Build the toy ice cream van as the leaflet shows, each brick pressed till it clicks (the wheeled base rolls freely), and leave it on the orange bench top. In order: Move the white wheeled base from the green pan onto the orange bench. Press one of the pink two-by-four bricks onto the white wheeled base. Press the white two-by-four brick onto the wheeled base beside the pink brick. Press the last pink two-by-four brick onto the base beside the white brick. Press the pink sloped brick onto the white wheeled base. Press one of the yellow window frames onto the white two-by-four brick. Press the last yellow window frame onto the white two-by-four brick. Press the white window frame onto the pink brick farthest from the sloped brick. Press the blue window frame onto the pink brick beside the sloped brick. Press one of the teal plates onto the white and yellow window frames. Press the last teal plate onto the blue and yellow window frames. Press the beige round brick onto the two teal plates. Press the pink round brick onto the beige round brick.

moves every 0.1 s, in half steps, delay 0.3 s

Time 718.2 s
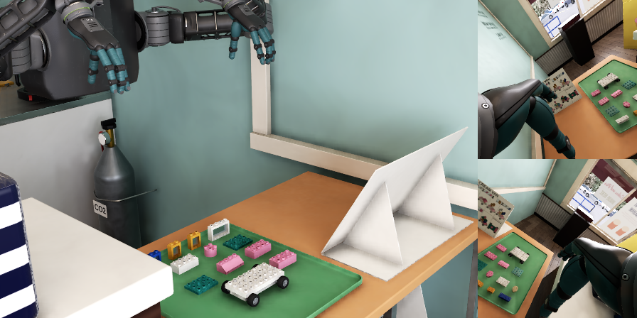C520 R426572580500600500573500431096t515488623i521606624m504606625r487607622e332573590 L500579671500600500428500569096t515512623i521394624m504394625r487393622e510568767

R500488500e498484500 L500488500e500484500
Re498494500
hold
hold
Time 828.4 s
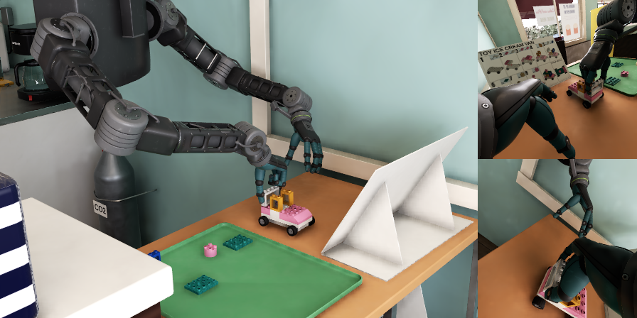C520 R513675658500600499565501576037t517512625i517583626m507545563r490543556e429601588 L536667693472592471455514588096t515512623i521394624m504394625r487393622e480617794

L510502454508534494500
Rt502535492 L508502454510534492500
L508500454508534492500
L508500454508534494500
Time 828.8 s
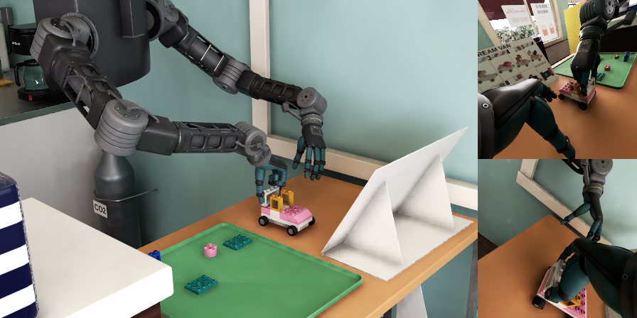C520 R513675658500600499565501576038t517512625i517583626m507545563r490543556e429601588 L538668684470594484479510597096t515512623i521394624m504394625r487393622e488617779

L506502456508534494500
L502502456508532494500
L494504454506524496500
L482508451504516496500
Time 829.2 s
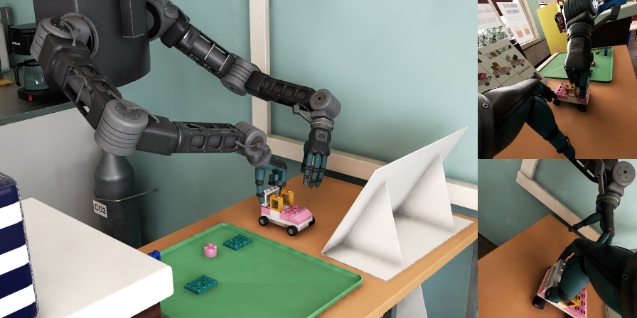C520 R513675658500600499565501576037t516512625i517584626m507545563r490543556e429601588 L540668674472596498505504600096t515512623i521394624m504394625r487393622e495613762

L472516453
L470520459
L479526473
L490530490500500500500
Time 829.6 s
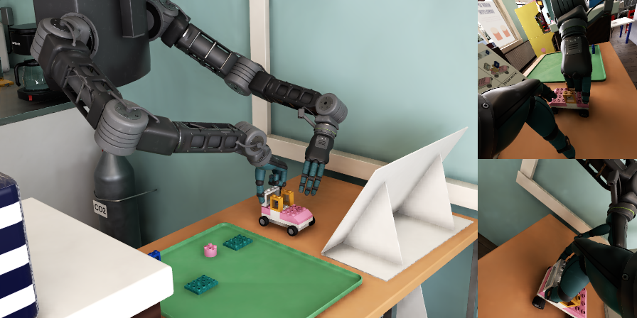C520 R513675658500600499565501576037t516512625i517584626m507545563r490543556e429601588 L537670664475597504519500598096t515512623i521394624m504394625r487393622e497611750

L494526500
L496518502
hold
hold
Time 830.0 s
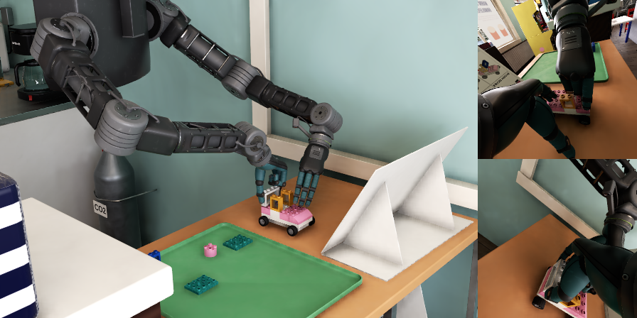C520 R513675658500600499565501576037t516512625i517584626m507545563r490543556e429601588 L534676661475597504519500598096t515512623i521394624m504394625r487393622e495613747

hold
hold
hold
L498504502
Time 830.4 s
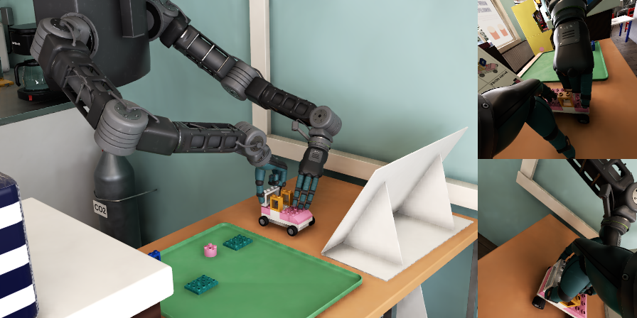C520 R513675658500600499565501576037t516512625i517584626m507545563r490543556e429601588 L533677661475597504518500598096t515512623i521394624m504394625r487393622e495613747

L498508502
hold
hold
hold
hold
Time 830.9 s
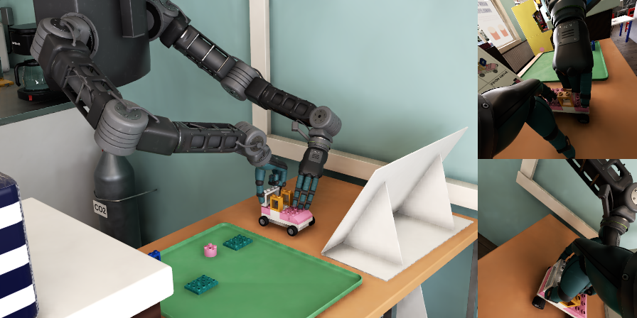C520 R513675658500600499565501576037t516512625i517583626m507545563r490543556e429601588 L533677661475597504518501598096t515512623i521394624m504393625r487393621e495614747

R498506502
R498510500
R498514500
R498518502 Lm499500501
R498520502500500500500
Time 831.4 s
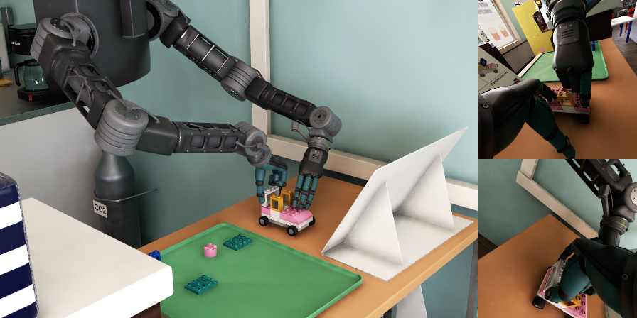C520 R513675658500600499565500576038t516512625i517583626m507545563r490543556e429601588 L533677661475597503518501598096t515512623i521394624m504394625r487393621e495614747

R496518502 Lr500501500
hold
R494518502
R494512502 Lm500501500
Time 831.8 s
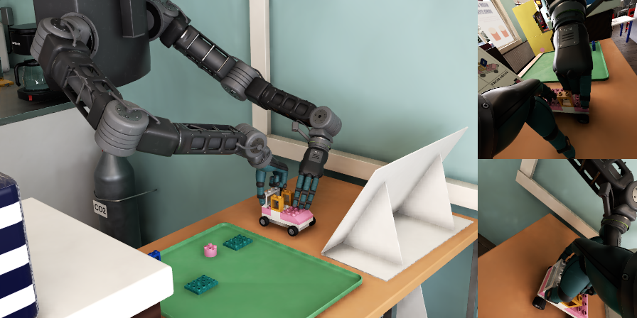C520 R514676658501600499565500576038t516511625i517582626m507545563r490543556e429601588 L534677661475597503518501598096t515512623i521394624m504393625r487393621e495614747

R494506502
R494502502
R496500500t501528495i501473495
R498500500t500509499i500491499
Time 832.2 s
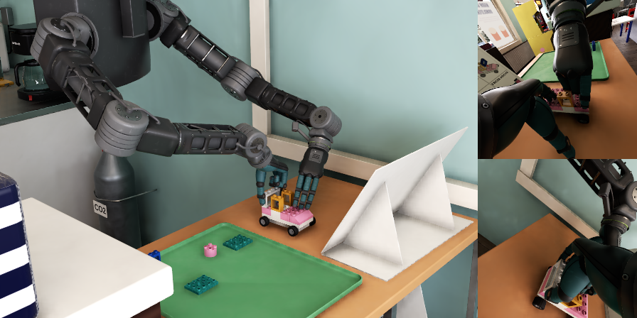C520 R514676658501600499565500576038t516511625i517583626m507545563r490543556e429601588 L534677661475597503518501598096t515512623i521394624m504393625r487393621e495614747

Rt500499500i500501500
Rt501497500i501503500 Lm499501501
Rt501495500i501504500
Rt500489500i500510500m500499505r500498504
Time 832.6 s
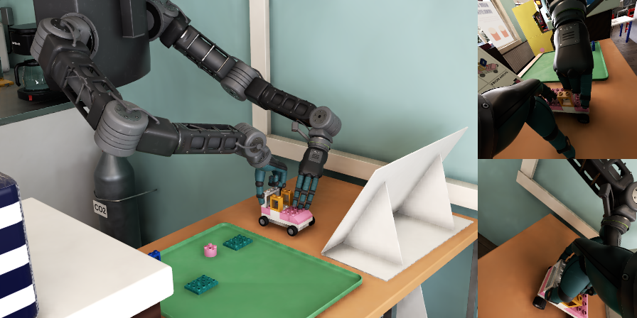C520 R513675658500600499565501576040t516510624i516585625m507545563r490543556e429601588 L533677661475597503518501598096t515512623i521394624m504393625r487393621e495614747

Rt499492500i499508500m500498507r500499505
Rt499496500i499503500m500498507r500499505 Lm499501500
Rm500500506r500499505
Rt499501500i499498500r500499504
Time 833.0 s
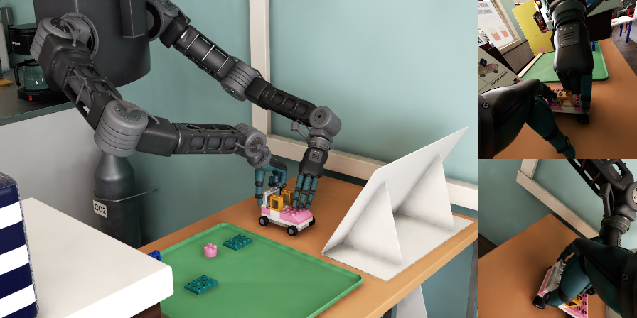C520 R513675658500600499565500576053t516500625i516594626m507543567r490542559e429601588 L533677661475597503518501598096t515512623i521394624m504394625r487393621e495614747

Rt500501500m500501503r500499504
Rt500501500 Lm498501501
Lr500500501
hold
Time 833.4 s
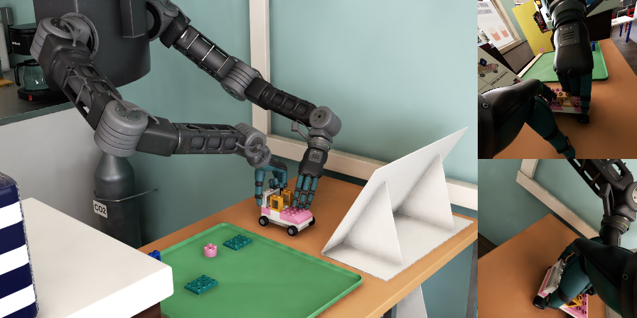C520 R513675658501600499565500576052t515501624i515592626m507543573r490541565e429601588 L533677661475597503518501598096t515512623i521394624m504394625r487393621e495614747

hold
hold
R500488500 L498496502m499501500
R498474500 L500484502r501501500
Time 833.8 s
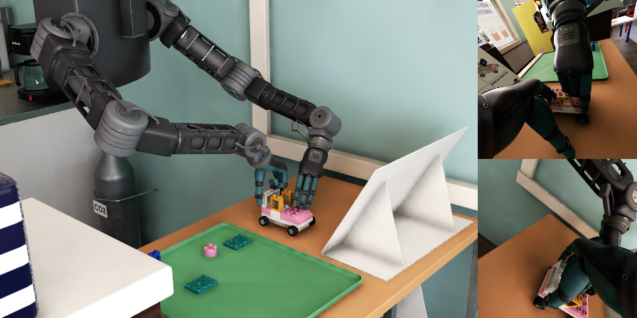C520 R513675658501600499565500576052t515501625i515592625m507543574r490541566e429601588 L533677661475597503518501598096t515512623i521394624m503393625r487393622e495614747

R492450494 L506472502m500501500
R483436485 L514464507m501500500
R460450462 L523470523
R436476445498500502500e442472448 L530478541
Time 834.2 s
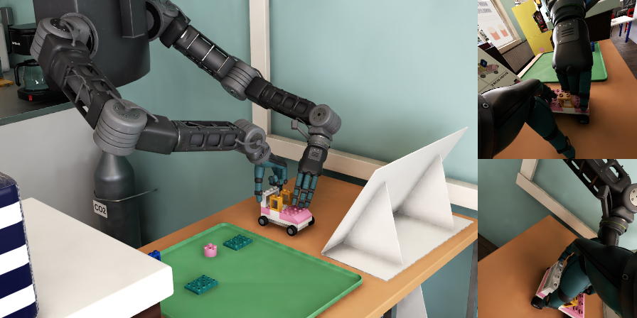C520 R512670658501600499565500576052t515501625i515592625m507543574r490541566e428599586 L534674661475597504518500598096t515512623i521394624m503394626r488394622e495613748

R423496435e428474447 L526488547500494502500e510492538
R423504435500502502500 L516492543498486504500
R423514433500502504500 L506496542494478504500
R423518433 L498498544492470506500
